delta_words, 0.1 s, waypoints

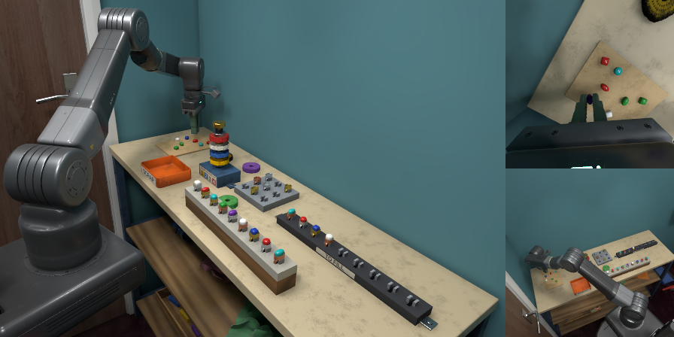R -199 498 1349, 0 100 0, -24 0 -97, 10. Base. Camera 541, 1 43 90, 100 -3 0

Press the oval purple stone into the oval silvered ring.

R right 29 up 30 near 38 tipaway 0 close 10 B500501500
